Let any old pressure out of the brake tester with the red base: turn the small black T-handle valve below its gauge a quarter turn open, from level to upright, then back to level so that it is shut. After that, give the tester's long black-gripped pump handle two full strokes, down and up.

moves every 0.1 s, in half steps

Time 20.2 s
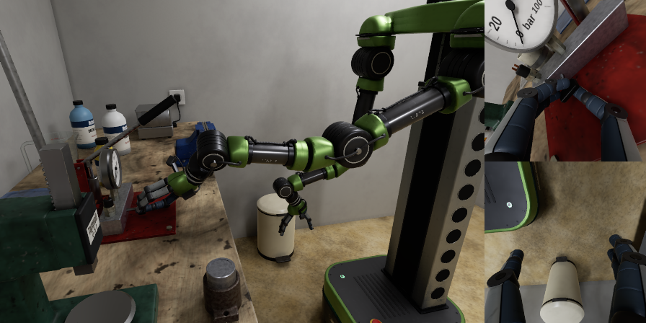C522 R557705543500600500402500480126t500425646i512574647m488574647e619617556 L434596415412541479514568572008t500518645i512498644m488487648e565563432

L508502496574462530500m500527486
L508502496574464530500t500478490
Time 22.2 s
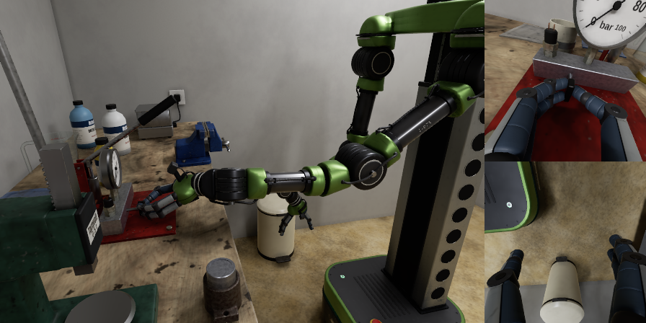C522 R557704543500600500402500480126t500425646i512574647m488574647e619617556 L435597415408534479476495597004t500517644i512496645m488495645e575578430

L502498500427522482500m500519489
L502498502427522478500i500517491m500517491
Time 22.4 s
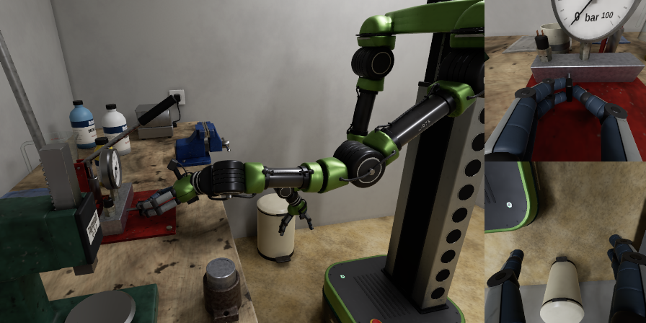C522 R557704543500600500402500480126t500425646i512574647m488574647e619617556 L435596415409534478483518597004t500517644i512494645m488497644e574576430

L502498502427526476500i500519490m500514492
L500496502428530472500i500521489m500512493
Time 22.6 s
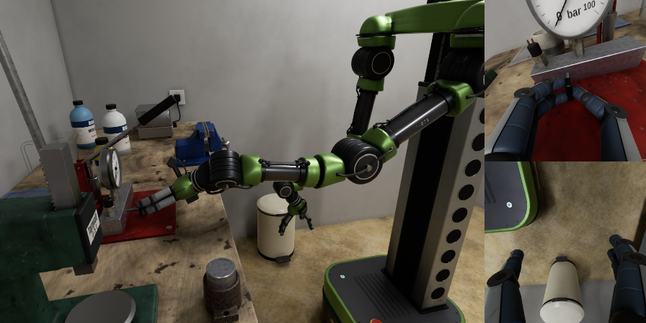C522 R557704543500600500402500480126t500425646i512574647m488574647e619617556 L435596415409535477489534593004t500517644i512493646m488498644e572574431

L500496502428534470500
L500496502428536470500
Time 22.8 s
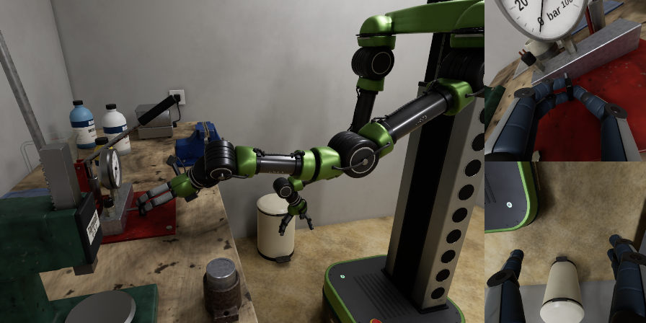C522 R557704543500600500402500480126t500425646i512574647m488574647e619617556 L435596415410539478505558581005t500518645i512494645m488499643e569570431

L500498502430538470500m500510495
L500498502430542470500
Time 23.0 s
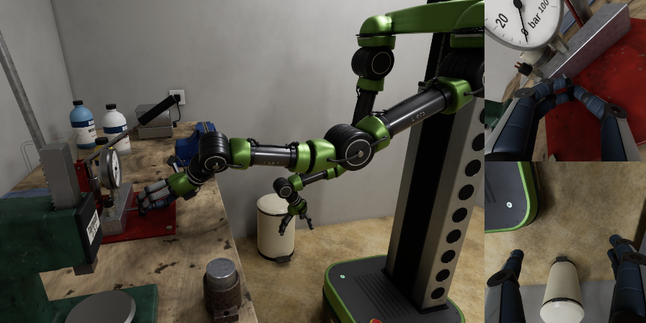C522 R557704543500600500402500480126t500425646i512574647m488574647e619617556 L435595415411541479519573566005t500519645i512494645m488499643e566565432

L500498502430544470500
L500500502428546472500t500476489m500508496
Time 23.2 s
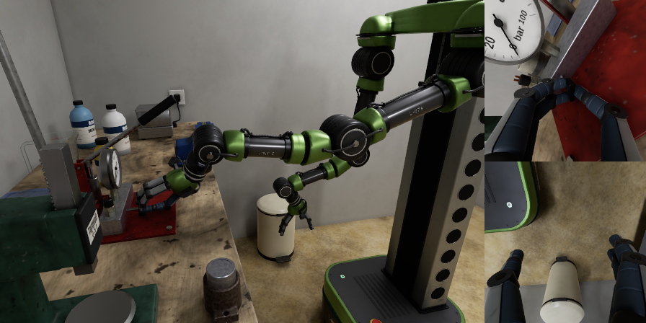C522 R557704543500600500402500480126t500425646i512574647m488574647e619617556 L434595415412544481529580552005t500520646i512494645m488499643e563559433

L502500502429548476500
L502502504427548480500
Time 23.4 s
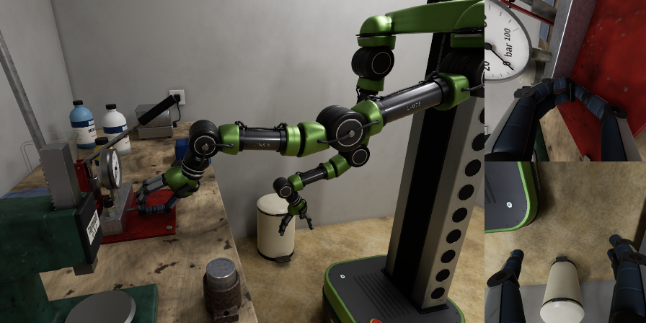C522 R557704543500600500402500480126t500425646i512574647m488574647e619617556 L434595416413547484543587523007t500520646i512494645m488498643e561553434

L504502502427550484500
L504502502427550490500
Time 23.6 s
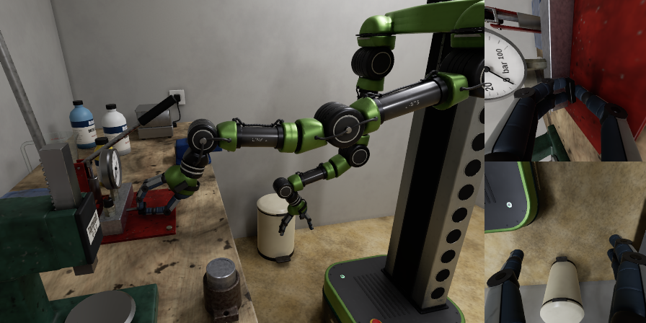C522 R557705543500600500402500480126t500425646i512574647m488574647e619617556 L434595416413547487548588498007t500520646i512493645m488498643e560551436

L506504500434546493500i500521488m500509497
L506502498442540497500
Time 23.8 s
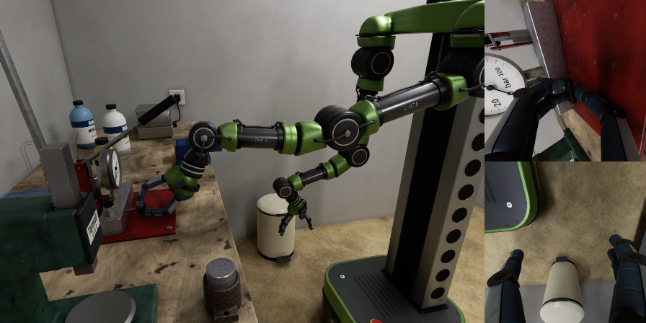C522 R557705543500600500402500480126t500425646i512574647m488574647e619617556 L434595416412547489548585480007t500519646i512492646m488499643e561554437

L506502496462526500500i500524487m500507497
L506500498i500522489m500506497
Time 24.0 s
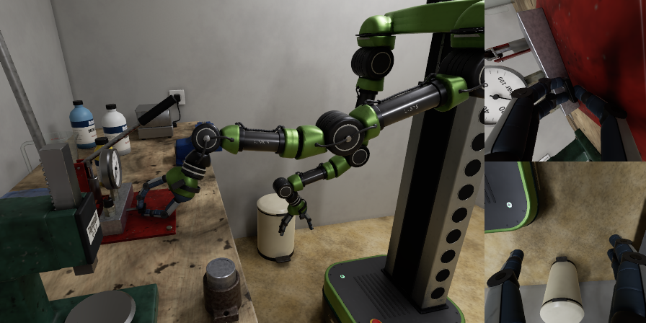C522 R557705543500600500402500480126t500425646i512574647m488574647e619617556 L434595416411545491545581463008t500519646i512489646m488500643e562557438

Lm500505498
L506500498494504498500
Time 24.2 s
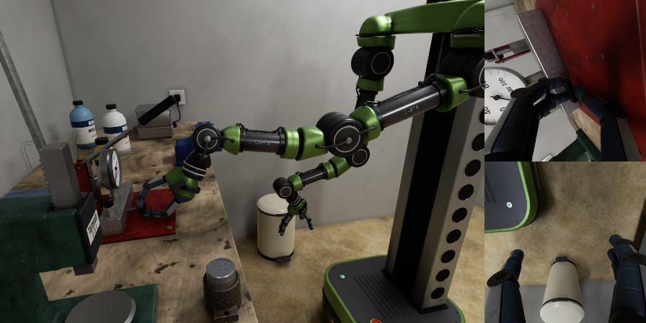C522 R557705543500600500402500480126t500425646i512574647m488574647e619617556 L434596416411544491544581462008t500519646i512489646m488499643e562558438

hold
Li500525488m500504498
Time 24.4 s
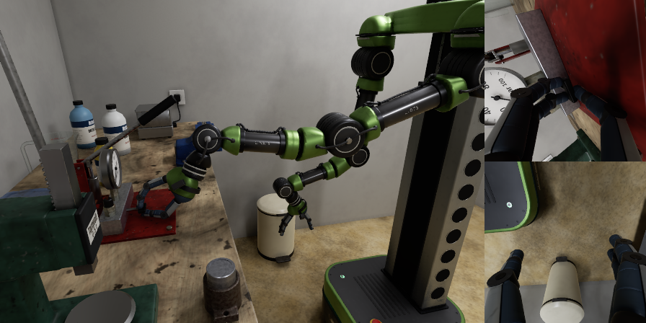C522 R557705543500600500402500480126t500425646i512574647m488574647e619617556 L434596416411544491544581462008t500519646i512488646m488499643e562559438

L504498498498500498500t500482492i500519492m500503499
L506498498504496498500t500494498i500507498m500501500
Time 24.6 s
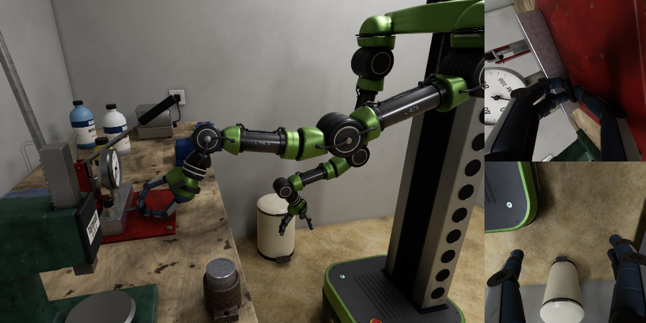C522 R557705543500600500402500480126t500425646i512574647m488574647e619617556 L434596416411545491544581462008t500519646i512488647m488499643e562559438

L508496498510492497500t500501500i500499500m500499500
L514490499518488497500t500502500i500498500m500498500
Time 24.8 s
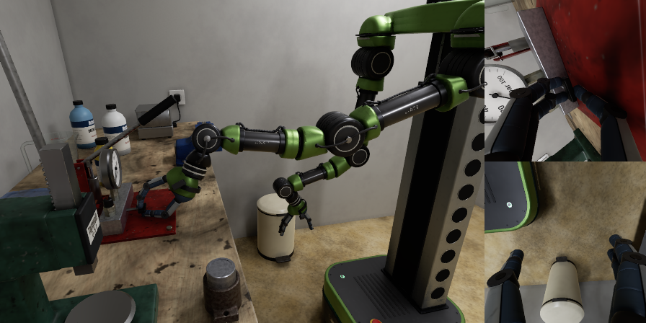C522 R557705543500600500402500480126t500425646i512574647m488574647e619617556 L435596416411546490546582466011t500521646i512487647m488497644e562558438

L520484501524484499500t500503500i500497500m500497500
L530472506526482501500t500504499i500497499m500497499
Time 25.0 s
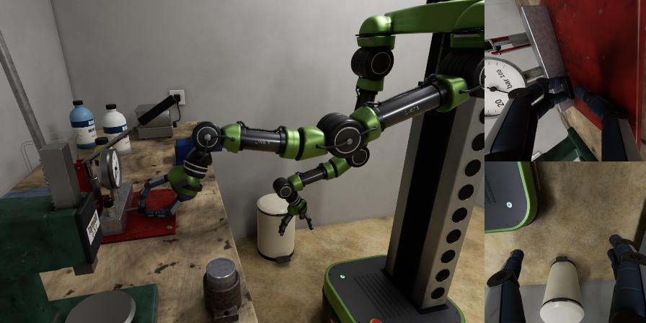C522 R557705543500600500402500480126t500425646i512574647m488574647e619617556 L436595416412547489548584475015t500523646i512486647m488496644e562559438

L540456508524482503500t500512499i500487500m500480502
L551432511524484505500t500515499i500483500m500477502
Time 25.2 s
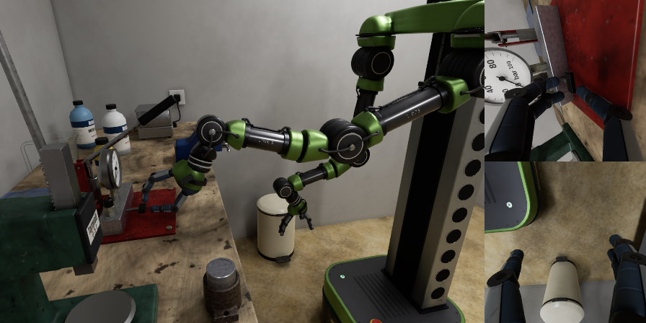C522 R557704543500600500402500480126t500425646i512574647m488574647e619617556 L440591417413547488549586484027t500528645i512480647m488488645e564563438

L555408513524484505500t500509500m500477502
L549388516522484507500t500502500m500486501
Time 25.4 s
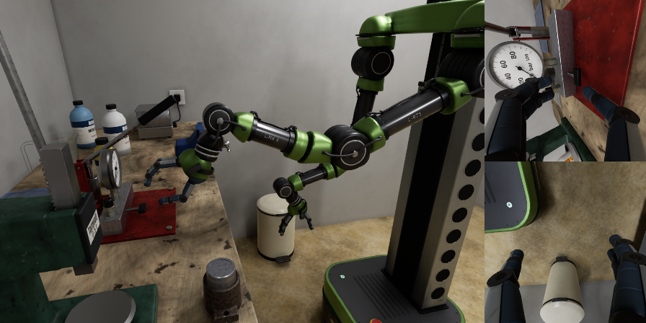C522 R557704543500600500402500480126t500425646i512574647m488574647e619617556 L445582418413547487548588493046t500535645i512470647m488474646e566567438

L541378518518486507500m500492501
L531376522514488507500t500498500
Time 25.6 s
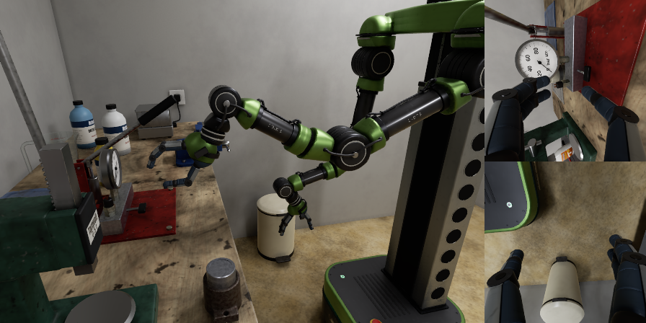C522 R557704543500600500402500480126t500425646i512574647m488574647e619617556 L448572419412546486546589500048t500534645i512469647m488470646e567568438

L523374525510490507500
L516376533508492508500
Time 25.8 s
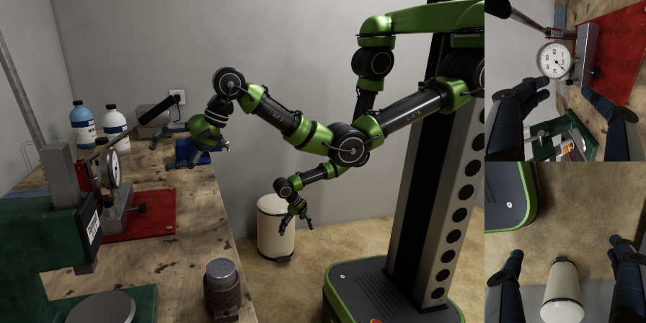C522 R557704543500600500402500480126t500425646i512574647m488574647e619617556 L449564421412545485545589503048t500533645i512468647m488469647e566566439

L508378542506494508500
L499390560504496506500
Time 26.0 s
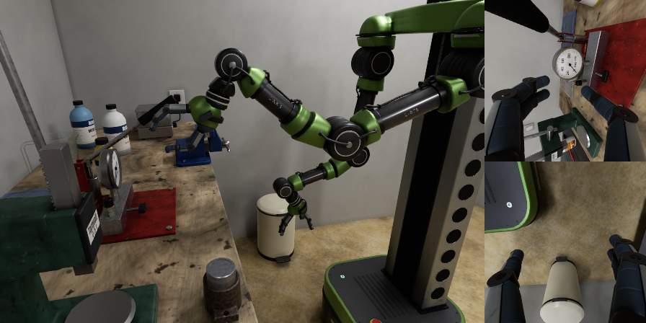C522 R557704543500600500402500480126t500425646i512574647m488574647e619617556 L450550426411543484542591506047t500533645i512468647m488469647e563562440

L490406579
L483436593500498504500
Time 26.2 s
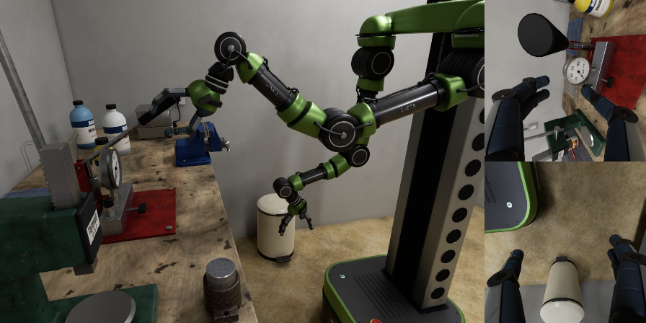C522 R557704543500600500402500480126t500425646i512574647m488574647e619617556 L449544430411542483541591507047t500533645i512468647m488469647e561556443

L479464597
L482486579
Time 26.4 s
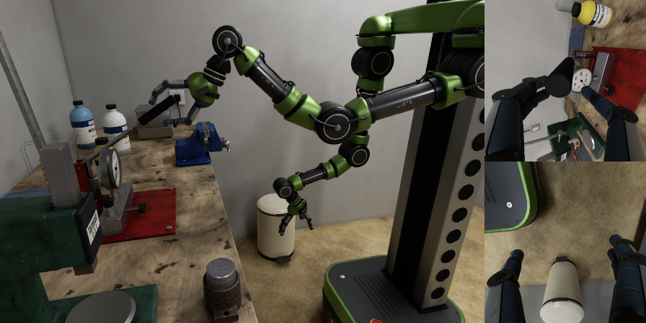C522 R557705543500600500402500480126t500425646i512574647m488574647e619617556 L447540439411541483541591507047t500533645i512468647m488469647e560553448

L489496553
L495498526
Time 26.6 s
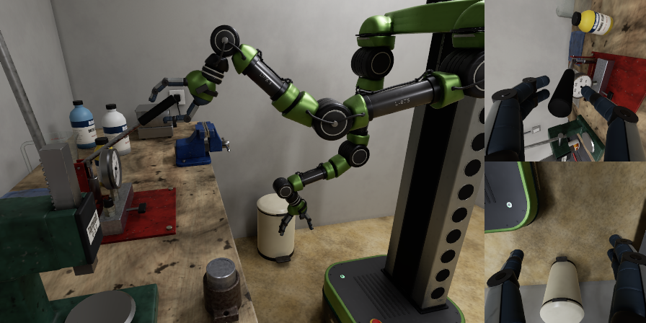C522 R557705543500600500402500480126t500425646i512574647m488574647e619617556 L446540445410541483540591507047t500533645i512468647m488469647e559551451

hold
hold
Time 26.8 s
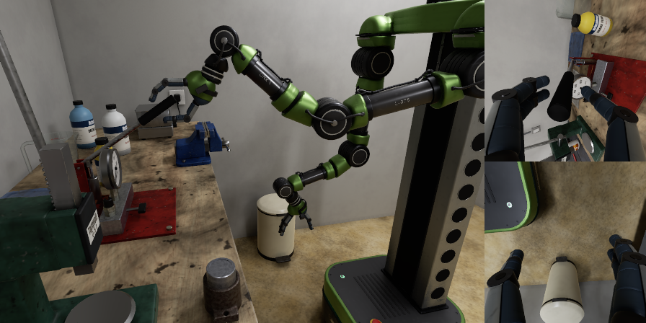C522 R557704543500600500402500480126t500425646i512574647m488574647e619617556 L445540446410541483540591507047t500533645i512468647m488469647e559551452

hold
L502498500t500496500i500504500m500504500
Lt500495500i500505500m500505500
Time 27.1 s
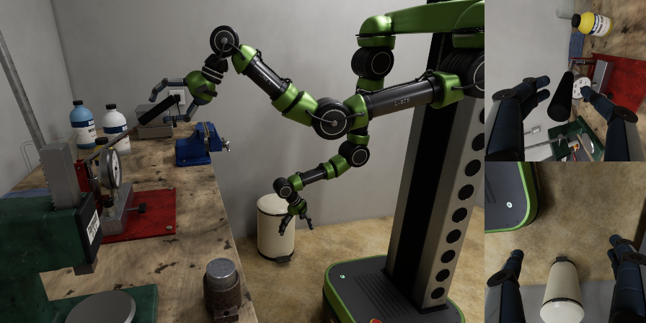C522 R557705543500600500402500480126t500425646i512574647m488574647e619617556 L445540446410541483540591507044t500532645i512470647m488470647e559551452

Lt500495500i500505500m500505500
Lt500495500i500505500m500505500
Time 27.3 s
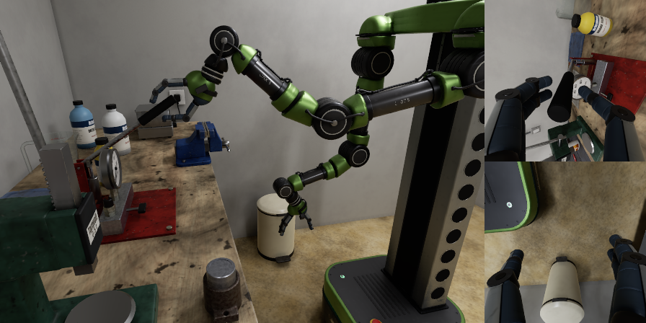C522 R557705543500600500402500480126t500425646i512574647m488574647e619617556 L445540446410541483540591507038t500528645i512473647m488473647e559551452

L504500500t500495500i500505500m500505500
Lt500495500i500505500m500505500
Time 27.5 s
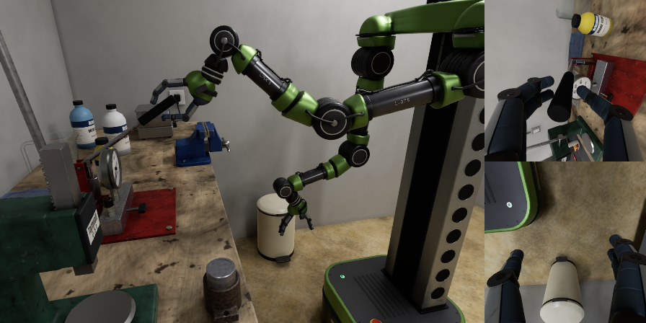C522 R557705543500600500402500480126t500425646i512574647m488574647e619617556 L445540446410541483540591507032t500525645i512476647m488476647e559551452

L506502500500500502500t500495500i500505500m500505500
L508508500500500504500t500495500i500505500m500505500
